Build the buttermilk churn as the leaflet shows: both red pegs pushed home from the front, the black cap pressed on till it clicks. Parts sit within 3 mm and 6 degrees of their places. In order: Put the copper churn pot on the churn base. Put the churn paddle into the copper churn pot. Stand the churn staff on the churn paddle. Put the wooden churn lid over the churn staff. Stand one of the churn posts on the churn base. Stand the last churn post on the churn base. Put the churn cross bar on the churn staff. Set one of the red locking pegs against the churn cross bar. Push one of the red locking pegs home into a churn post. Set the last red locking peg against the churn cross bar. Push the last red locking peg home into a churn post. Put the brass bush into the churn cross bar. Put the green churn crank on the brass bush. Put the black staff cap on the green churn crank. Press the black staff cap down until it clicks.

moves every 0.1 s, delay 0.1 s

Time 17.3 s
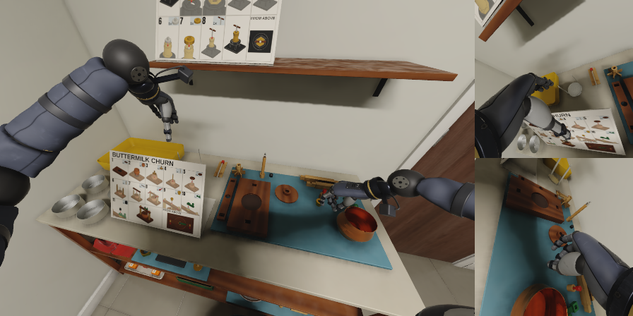C539 R589628336500600500424500565009t515543625i521584625m504551625r487551622l473553609e638551255 L448562363500600500516500401096t515512623i521394624m504394625r487393622l472396602e397551292

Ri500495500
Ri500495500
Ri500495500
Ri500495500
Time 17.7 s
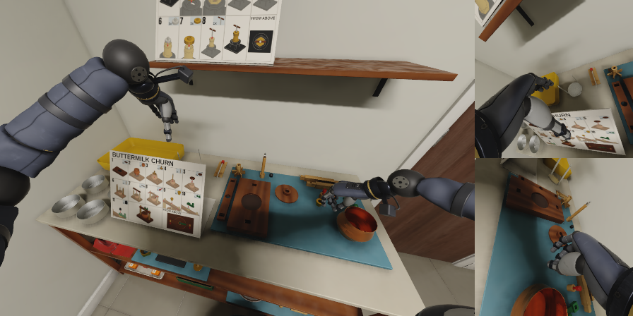C539 R589628336500600500424500565006t515543625i521578626m504551626r487551622l473553609e638551255 L448562363500600500516500401096t515512623i521394624m504394625r487393622l472396602e397551292

R501500499t500491500i500485500m500508501r501508499l500508500
R509500497500496500500t500486499i500495500m500518500r500520501l500514500
R518500495500492500500t500477500i500507500m500528501r500522501l500525500
R529500492500489500500t500470500i500520500m500526500r500523501l500524501
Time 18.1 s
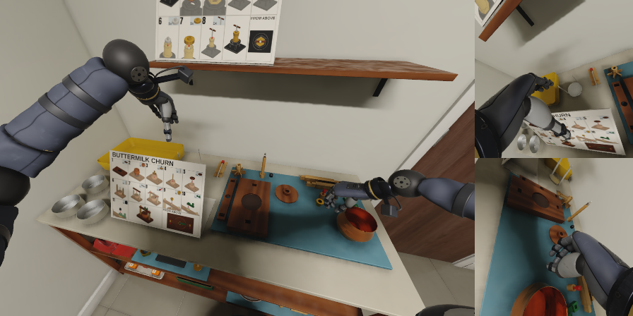C539 R591629336500600500422501563011t515537625i521566626m504559626r487560621l472560609e638551255 L448562363500600500516500401096t515512623i521394624m504394625r487393622l472396602e397551292

R537500490500486500500t500469500i500525500m500524500r500524500l497527497
R538499489500484500500t500473499i500526499m500525499r501523501l500522494
R534499490500485500500t500474495i500525495m500527496r500524498l500523489
R527500493500489500500t500480494i500518493m500518496r500522495l502516491
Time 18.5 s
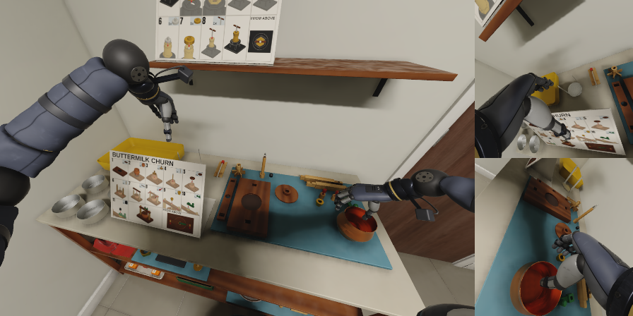C539 R605628332500600500411500547078t515501625i521596626m504592626r487591623l471593607e638549252 L448562364500600500516500401096t515512623i521394624m504394625r487393622l472396602e397551292

R519501495500492500500t500486495m500513496r500516494l501511493
R509500497m500506497l500505497
hold
R500500500t500499499
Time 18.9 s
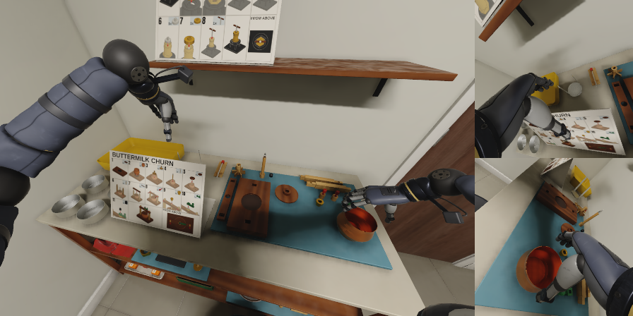C539 R614628330500600500406500535096t515481619i521613619m504613622r488614618l472611597e638549252 L447562363500600500516500401096t515512623i521394624m504394625r487393622l472396602e397551292

hold
R500501500
R500509500
R499517500
R499520500
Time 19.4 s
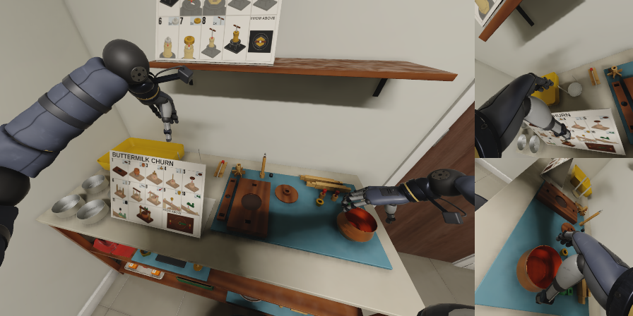C539 R614629330500600500406500535096t516480618i521614619m504614620r488615617l472611597e638550253 L448562363500600500516500401096t515512623i521394624m504394625r487393622l472396602e397551292

R500518501
R500511500
hold
hold
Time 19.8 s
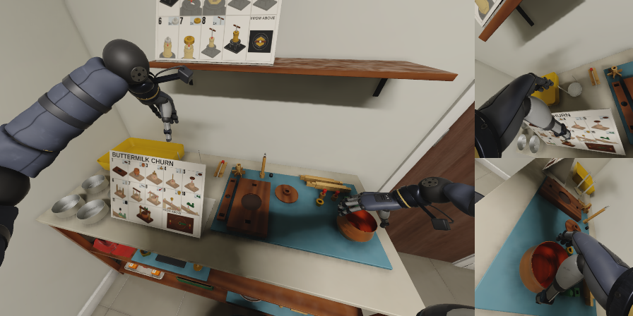C539 R614637330500600500406500535096t516480618i521614619m504614620r488615617l472611597e638553255 L448562363500600500516500401096t515512623i521394624m504394625r487393622l472396602e397551292

R500499500
hold
hold
Rt500505503i500497502m500496503r500496503l500496503
hold
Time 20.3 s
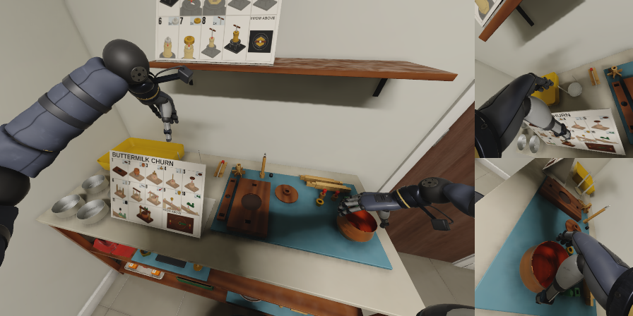C539 R614637330500600500406500535096t516480618i521613619m504614621r488614617l472611597e638553255 L448562363500600500516500401096t515512623i521394624m504394625r487393622l472396602e397551292

Ri500496503m500495503r500495503l500496503
Rt500504502i500496502m500495502r500494502l500494504
Rt500504502i500495503m500495502r500494502
Ri500495502m500495501r500495501l500495503
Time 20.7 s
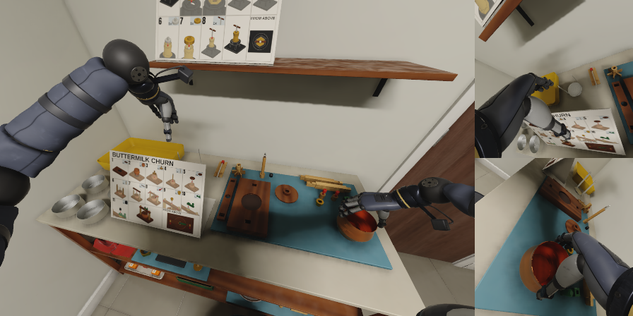C539 R614637330500600500406500535096t515486622i521609623m504608624r488607621l472605602e638553255 L448562363500600500516500401096t515512623i521394624m504394625r487393622l472396602e397551292

Rt500504502i500496502m500496501r500494500l500497502
Rt500504501m500494500l500496502
Rt499500500i500501500m500495500r500495500
Rt500507502i500497501m500499500r500498500
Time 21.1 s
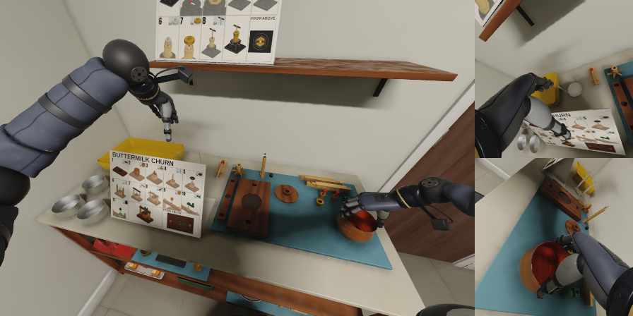C539 R614637330500600500406500535096t515487623i521605624m504603625r488601621l472600605e638553255 L448562363500600500516500401096t515512623i521394624m504394625r487393622l472396602e397551292

Rt500519505i500490503m500497501
Rt501530505i499485504m500493501
Rt501533505i499483504m500491501r500499500
Ri499482504m501489501r500494501
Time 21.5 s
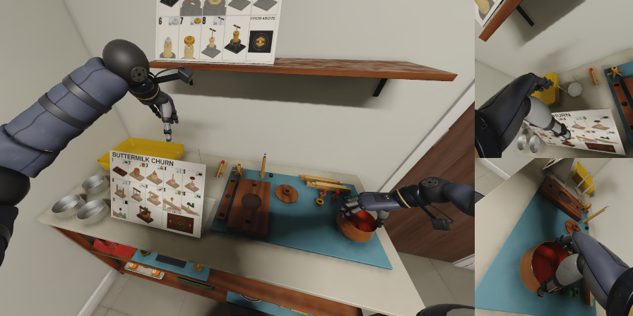C539 R614637330500600500406500535096t515490624i521605625m504604625r488600621l472598605e638553255 L448562364500600500516500401096t515512623i521394624m504394625r487393622l472396602e397551292

hold
R500500500
R501498499t500531504
R501496499
R500493500
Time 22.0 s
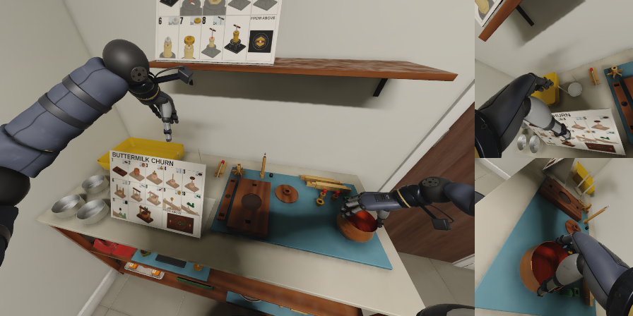C539 R614637330500600500406500535096t515490624i521604625m504603625r487598622l472598605e638552255 L448562363500600500516500401096t515512623i521394624m504394625r487393622l472396602e397551292

R499490501
R499489500
R499489499
R500492500
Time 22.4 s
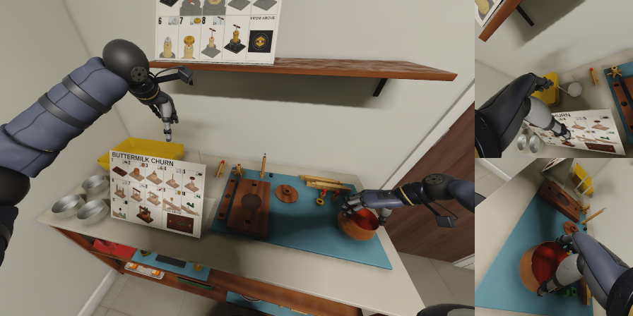C539 R614633330500600500406500535096t515490624i521604625m504603626r487598622l472598605e638551254 L448562363500600500516500401096t515512623i521394624m504394625r487393622l472396602e397551292

R500495500
R500498500
hold
hold
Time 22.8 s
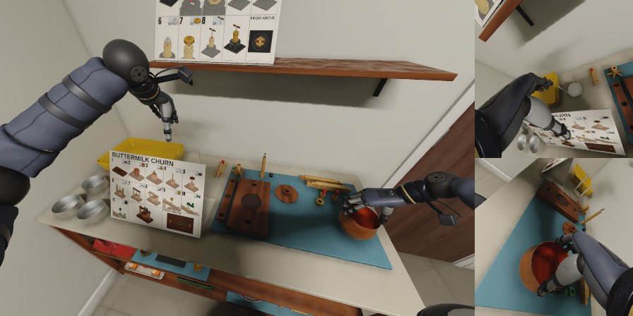C539 R614632330500600500406500535096t515490624i521604625m504603626r487598622l472598605e638551253 L447562363500600500516500401096t515512623i521394624m504394625r487393622l472396602e397551292

R490495502
R478491506500502500500
R464490511500504500500
R453492514500505500500
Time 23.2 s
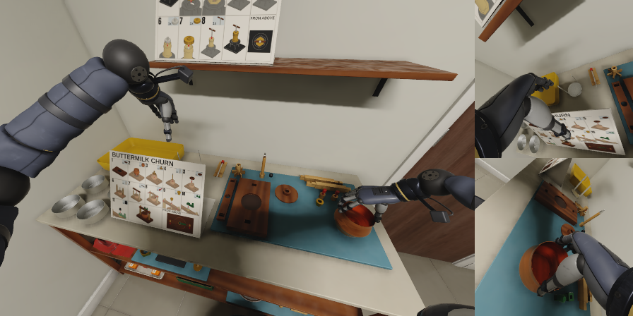C539 R609630331500600500407500536096t515490624i521604625m504603626r487598622l472598605e638551254 L447562363500600500516500401096t515512623i521394624m504394625r487393622l472396602e397551292

R448493515500505500500
R448493515500505500500
R448492515501506500500
R447492515501506500500
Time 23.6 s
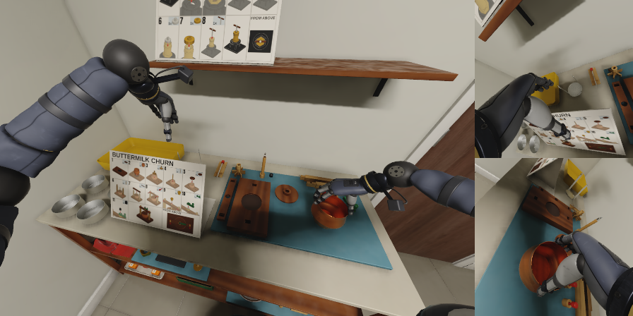C539 R585627338501600499410501544096t515490624i521604625m504603626r487598622l472598605e637556259 L448562363500600500516500401096t515512623i521394624m504394625r487393622l472396602e397551292

R447492515500506500500t499530504r501495501
R448493516500506500500
R448493516501506500500
R448493515501506500500e481522536
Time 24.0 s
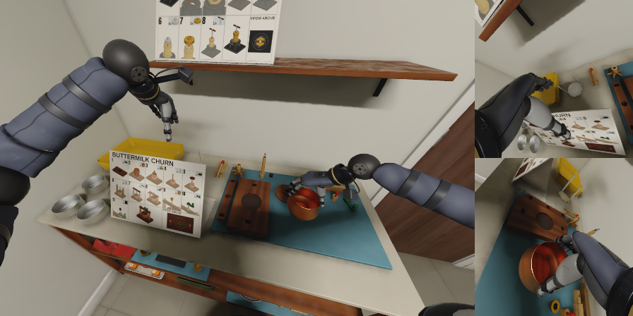C539 R565625344501600500414501551096t515490624i521604625m504603626r488598622l472598605e633568271 L448562363500600500516500401096t515512623i521394624m504394625r487393622l472396602e397551292

R448493515500506500500
R448492515500506500500
R448493515500506500500
R449493515501505500500t498530504m500490501r501496500
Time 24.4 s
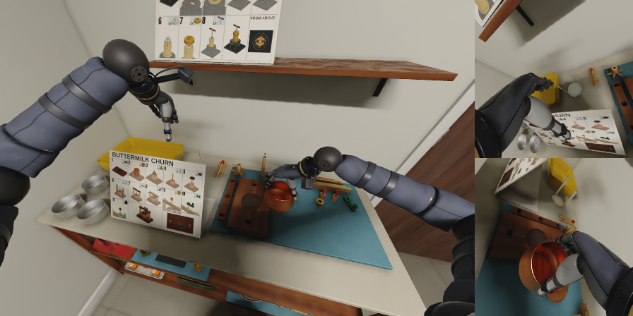C539 R539622351501600499419501559096t515490624i521604625m504603626r488598622l472598605e623578288 L448562363500600500516500401096t515512623i521394624m504394625r487393622l472396602e397551292

R450494514501505500500
R454496513500505500500
R467502509500503500500
R482509505501502500500
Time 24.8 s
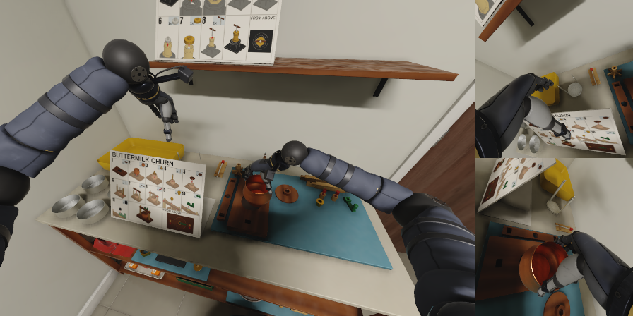C539 R518620357502600499424502565096t515490624i521604625m504603626r488599622l472598605e607584303 L448562363500600500516500401096t515512623i521394624m504394625r487393622l472396602e397551292

R493515502
R498516500
R500510499
hold
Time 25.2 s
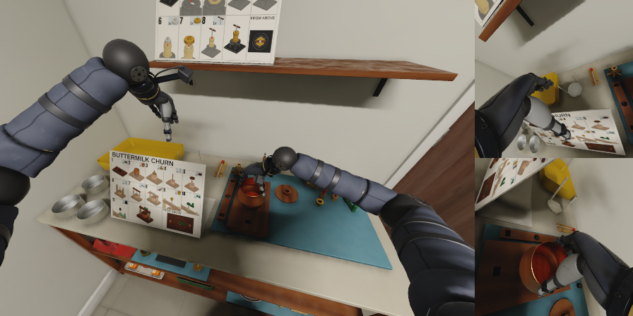C539 R515627358502600500425502566096t515490624i521604625m504603626r488599622l472598605e602588305 L447562363500600500516500401096t515512623i521394624m504394625r487393622l472396602e397551292

Rt500529504r501495501
hold
hold
hold
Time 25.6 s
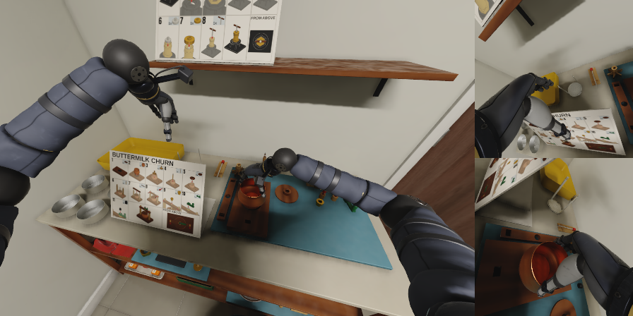C539 R515627358502600500425501566096t515490624i521604625m504603626r488598622l472598605e602588305 L448562363500600500516500401096t515512623i521394624m504394625r487393622l472396602e397551292

R500499500
R500500500
R500503500
R500506499
R500507499
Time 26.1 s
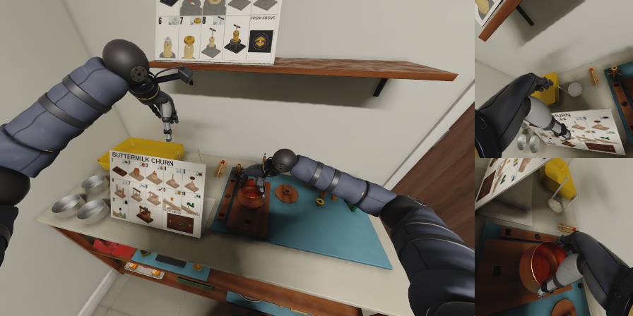C539 R515629358502600500425502566096t515489624i521604625m504603626r488598622l472598605e602589304 L448562363500600500516500401096t515512623i521394624m504394625r487393622l472396602e397551292

R500506500
hold
hold
R500501499t501522504i499487503m500492500r501497500
Rt500507502i499496501m500497500r500499500
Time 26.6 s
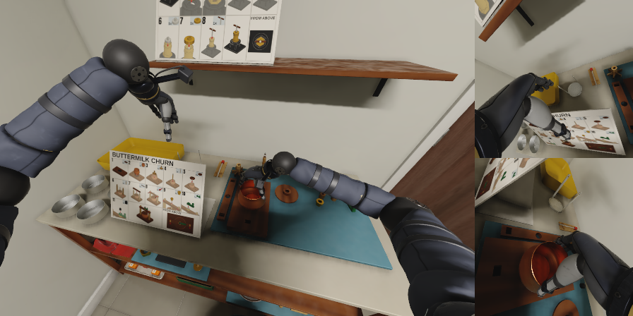C539 R515631358502600500425501566096t515489623i521603625m504603626r488598622l472598605e602590304 L448562363500600500516500401096t515512623i521394624m504394625r487393622l472396602e397551292

Rt500499500i500501500m500501500r500501500l500501500
R500500500t500499499i500502499m500503500r500503500l500502499
Rt500498499i500503498m500504499r500503500l500502499
Rt500497499i500504498m500505499r500505500
Rt499490495i500509496m500509496r500514495l500511493
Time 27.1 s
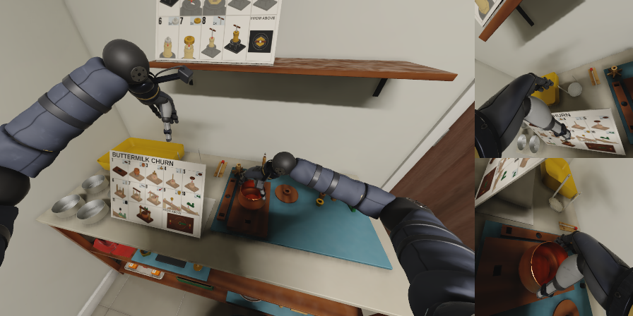C539 R515631358502600500425501566096t515486622i521605624m504605625r488601622l472599605e602590304 L448562363500600500516500401096t515512623i521394624m504394625r487393622l472396602e397551292

Rt500493496i500507496l500512492
hold
Rt500501500l499506495
Rl499504497
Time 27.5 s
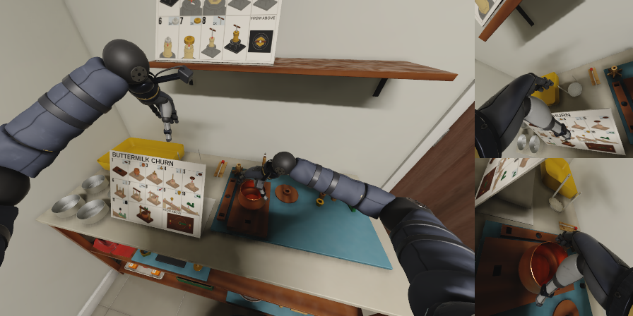C539 R515631359502600500425501566096t515478618i521613620m504614622r488614617l472608600e602590304 L448562363500600500516500401096t515512623i521394624m504394625r487393622l472396602e397551292

hold
Rt500500499m500500499
hold
hold
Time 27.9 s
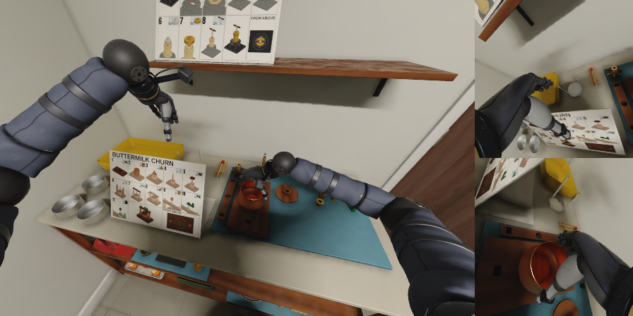C539 R515631358502600500425501566096t515480618i521613619m504614621r488615617l472610598e602590304 L448562363500600500516500401096t515512623i521394624m504394625r487393622l472396602e397551292

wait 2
R500499500
R500498500
R499492505500502501500e499494504
R497486513500505501500
R492486530500511500500
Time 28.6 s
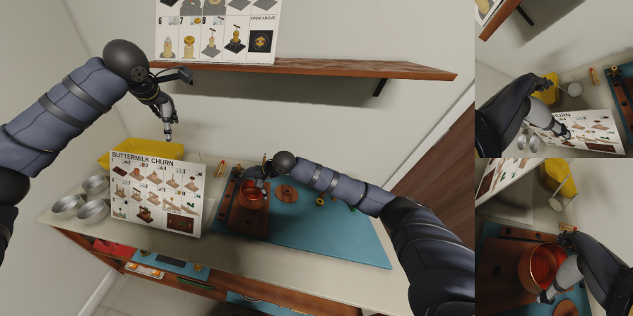C539 R515629359501600500426501567096t515480618i521613619m504614620r488615617l472610598e602589305 L448562363500600500516500401096t515512623i521394624m504394625r487393622l472396602e397551292

R489490542500515500500
R492495530500511500500
hold
R501499500
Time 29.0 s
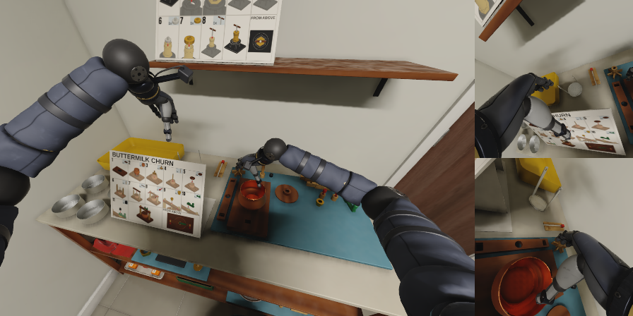C539 R511625372501600499438501578096t515480618i521613619m504614620r488615617l472610598e593587311 L448562363500600500516500401096t515512623i521394624m504394625r487393622l472396602e398551292

hold
hold
hold
R499501501
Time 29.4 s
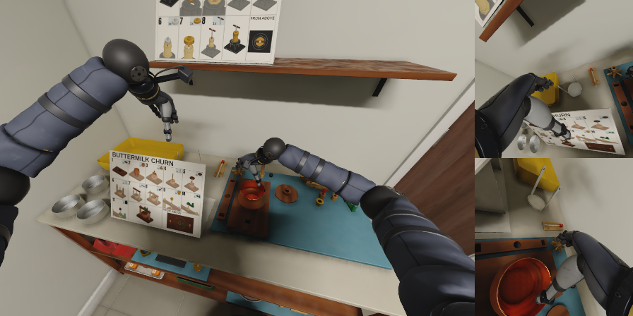C539 R511625373501600500438501579096t515480618i521613619m504614620r488615617l472610598e593587311 L447562364500600500516500401096t515512623i521394624m504394625r487393622l472396602e397551292

hold
hold
hold
hold
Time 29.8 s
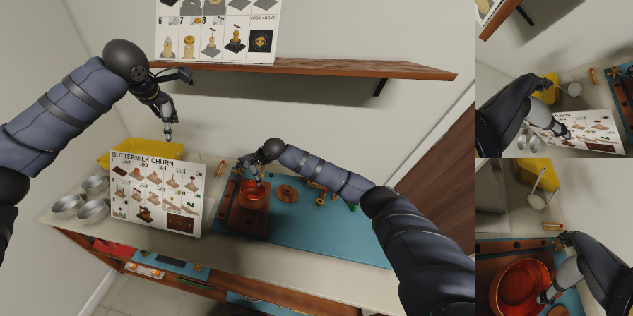C539 R511625373501600500438501579096t515480618i521613619m504614620r488615617l472610598e593587311 L448562363500600500516500401096t515512623i521394624m504394625r487393622l472396602e397551292

Rl500502498
Rt500501501i499499501m500493501r500499501
R500500500t500503502i497497502m500465498r499481503l500494504
Rt500507504i495494504m501442481r500442490l502466508
Rt500508504i495493503m502443458r502433464l506436489
Rr503451450l506440462
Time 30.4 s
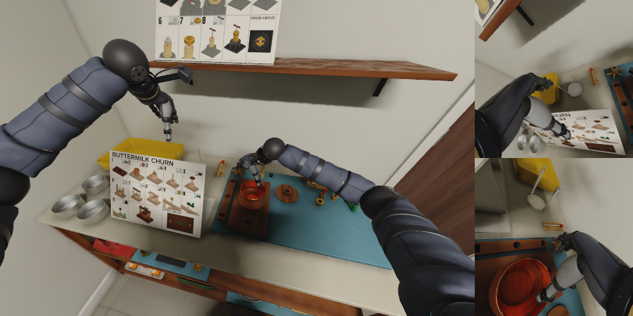C539 R511625373501600500438501579096t515482620i518611621m504577617r487588619l473598605e593587311 L448562363500600500516500401096t515512623i521394624m504394625r487393622l472396602e397551292

Rt500503501m501488475r502483462l503467457
Rm501497491r501497483l502493474
Rm501499495r500500494
Rt500502501i499500500l500501495
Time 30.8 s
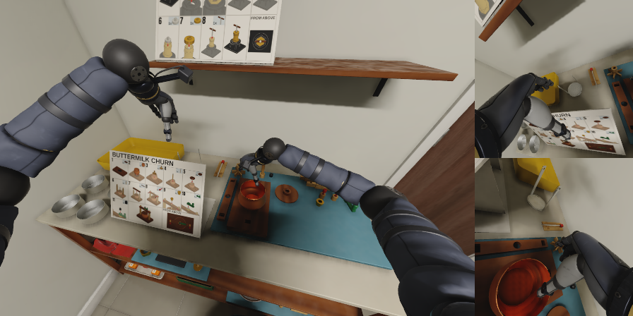C539 R511625373501600500438501579069t515488623i515602625m506544578r490540570l478538567e593587311 L448562363500600500516500401096t515512623i521394624m504394625r487393622l472396602e397551292

R499495502500501500500t500514501i500492500
R498489506500502500500t500516501i500489500r500500499
R495493520500507500500t500513500i500489499l501500499
R491506536501513500500t500511500i500489500
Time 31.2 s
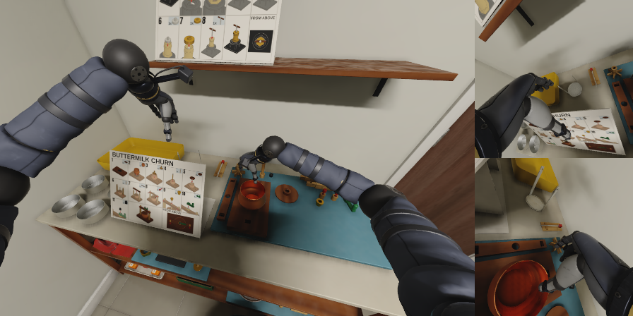C539 R511623374501600499439501579053t515500625i515593626m507544575r490540566l478539560e592587312 L448562363500600500516500401096t515512623i521394624m504394625r487393622l472396602e397551292

R488517546501517500500t500514500i500487500
R487521550500518501500t500514500i500487500
R487521550501518501500t500506500i500493500
R487520549501518500500t501508499i501491499m500500498r500500499l500500499e446492512
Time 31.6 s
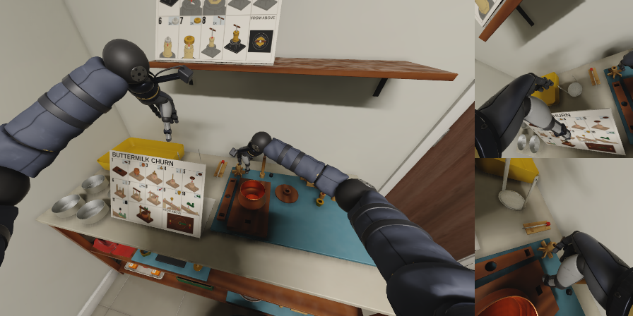C539 R506628392500600499459501591030t515516624i515578625m507544575r490540566l479539560e576587318 L448562363500600500516500401096t515512623i521394624m504394625r487393622l472396602e397551292

R489516541501515500500t501500500i500497500m500500499r500501500l501500500
R492512530502511500500t500502500r500500501l500500501
R496508518502507500500t500508499i501492499r500500499l500500499
Rt501521495i502479494m500500497r500500497l500500497
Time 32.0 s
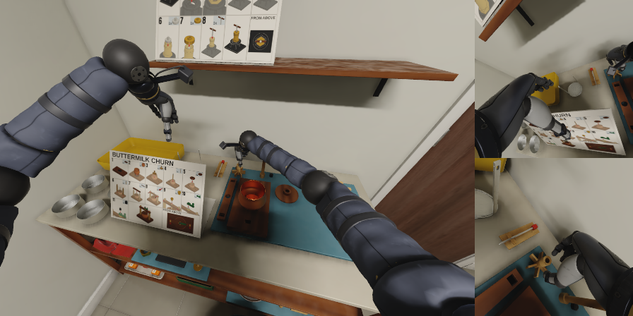C539 R501636410500600499480501598023t516520624i515572625m507544573r490540566l479539560e554584322 L448562363500600500516500401096t515512623i521394624m504394625r487393622l472396602e398551292

Rt500504499i500496499m499500500r500500499l500500499
R501500500t499493502i499510502m500500501r500500502l500500501
Rt499488503m500500502r500500502
Rm500500501
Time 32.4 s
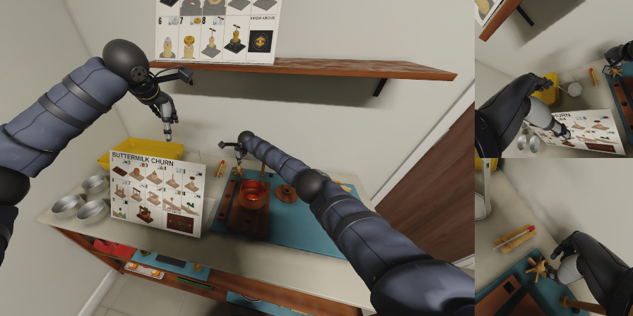C539 R501636412500600500482500598011t515528623i516565624m506543573r490540565l478539559e551583322 L447562363500600500516500401096t515512623i521394624m504394625r487393622l472396602e397551292

R499505500
R500512499
R501516499
R501516500
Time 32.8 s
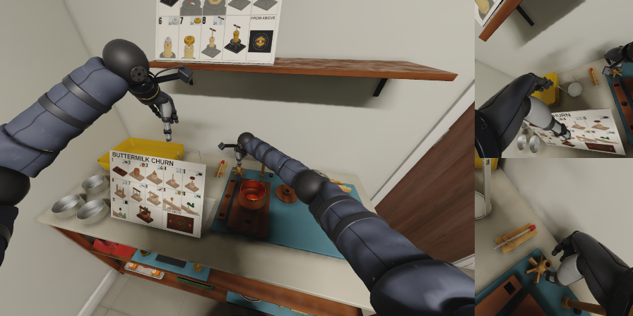C539 R500639412500600500482500598021t515522624i515572625m506543574r490540566l478539559e551584321 L448562363500600500516500401096t515512623i521394624m504394625r487393622l472396602e397551292

R500512500
hold
hold
hold
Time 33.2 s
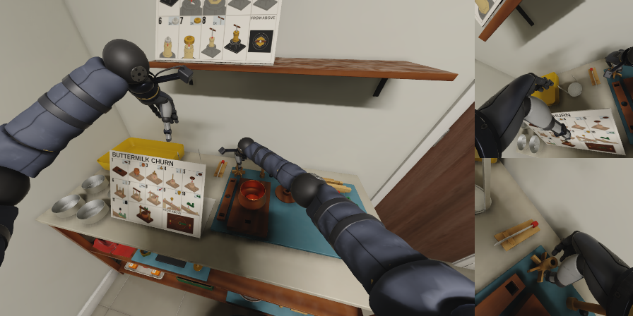C539 R501644412500600500482500598021t515522624i515572625m506543574r490540566l478539559e549586321 L448562363500600500516500401096t515512623i521394624m504394625r487393622l472396602e397551292

R501500500
hold
R501500500
hold
R501499499
hold
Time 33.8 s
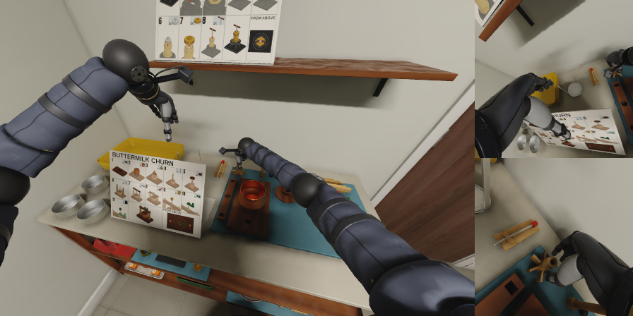C539 R501644412500600500482500598021t515522624i515572625m506543574r490540566l478539559e549586321 L448562363500600500516500401096t515512623i521394624m504394625r487393622l472396602e397551292

hold
Rt500506500i500495500
hold
Rt500506500i500495500
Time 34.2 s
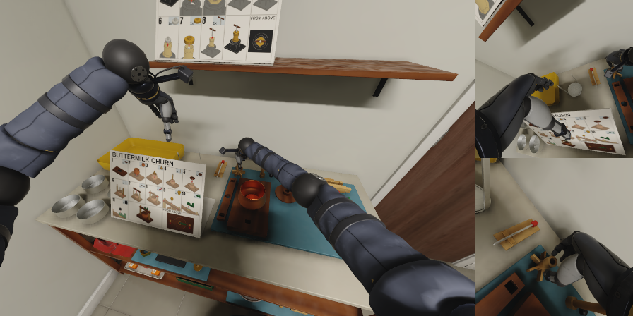C539 R501644412500600500482500598017t515524625i515570625m506543574r490540566l478539559e550586321 L448562363500600500516500401096t515512623i521394624m504394625r487393622l472396602e397551292

R500500500t500505500i500495500
Rt500504500i500495500
Rt500504500i500495500
Rt500503499i500497499
Rt501509497i501491497m500500498r500500498l501500499
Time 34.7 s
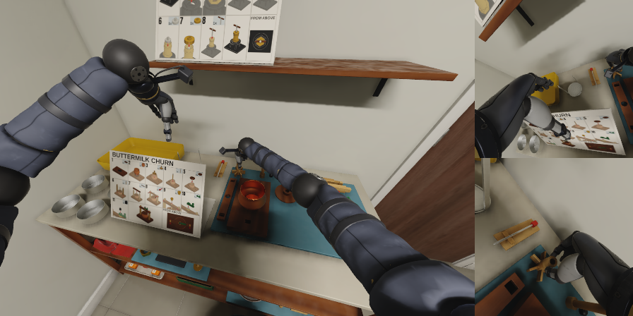C539 R501644412500600500482500598010t515529625i515565626m506543574r490540566l478539559e550586321 L448562363500600500516500401096t515512623i521394624m504394625r487393622l472396602e397551292

Rt501515495i502485495m500500497r500500497l501500497
Rt501517495i502484495m500500497r500500497
Ri502484495m500500497r500500497l501500497
Rm500500497r500500497
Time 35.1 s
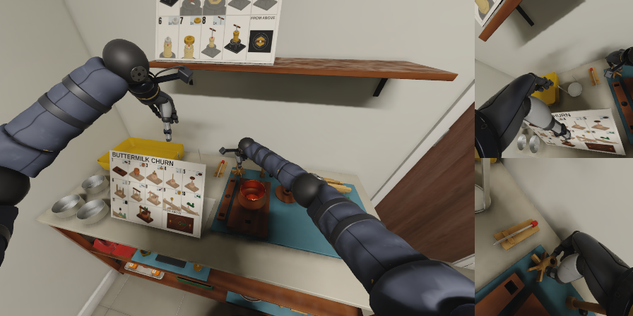C539 R501644412500600500482500598008t515531624i515564625m506544572r490540564l479539557e550586321 L448562363500600500516500401096t515512623i521394624m504394625r487393622l472396602e397551292

R500497500m500500497r500500497l501501498
R500485500m500500497r500500497l500500498
R500472498
R502464494500499499500i503484495m500500497r500501497l500500498
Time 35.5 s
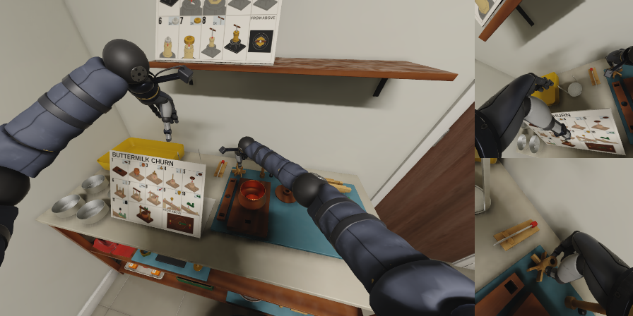C539 R501643412500600500482500598008t515531624i515564625m506544568r490540560l479540555e551585321 L448562363500600500516500401096t515512623i521394624m504394625r487393622l472396602e397551292

R504460488500497499500
R506461479500495500500m500500497e535492501
R509466470499493500500m500501498r499501499l500501499
R511471461499491500500
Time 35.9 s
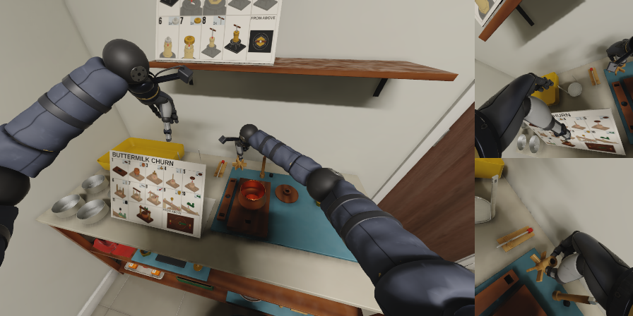C539 R503625407500600501478499598008t515531624i516564625m506544565r490541557l479540552e562582322 L448562363500600500516500401096t515512623i521394624m504394625r487393622l472396602e398551292

R512474454499490501500
R513476451499490500500t502516495r500502499l500501499
R513476451499489500500e539496488
R513477451498489500500e536492488
